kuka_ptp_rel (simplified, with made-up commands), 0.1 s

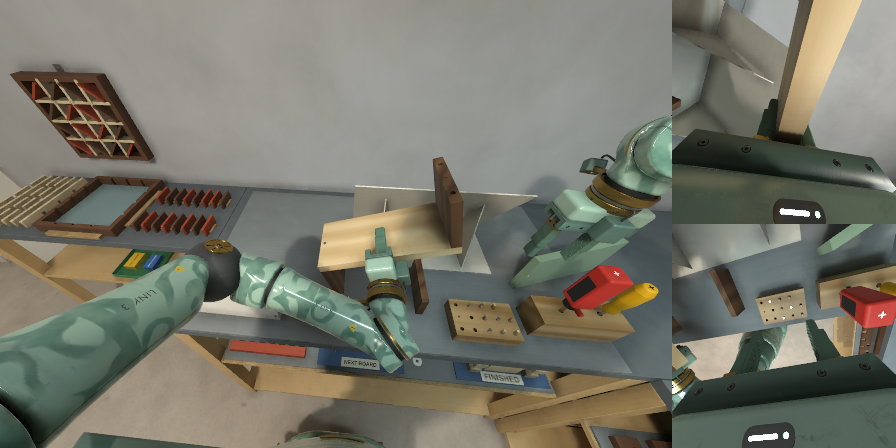R joints 95 70 -88 106 129 -108 70, 437 -367 273, 0 8 -100, -1 -100 -8, 60. L joints 66 -1 -108 97 22 -133 -99, 478 -64 234, 100 0 -1, 1 32 95, 18. Torso joints 388. Base. Head 5 46. Camera 131 6 626, 70 6 -72, 8 -100 0

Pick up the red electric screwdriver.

R: PTP_REL {A1 -0.20, A2 2.10, A3 0.33, A4 -1.73, A5 -0.14, A6 -0.59, A7 -3.39}
L: PTP_REL {A1 -0.51, A2 0.13, A3 1.78, A4 0.69, A5 -0.60, A6 -0.43, A7 3.63}
L: GRIP(0.0)
SET_torso({t1 -0.8})
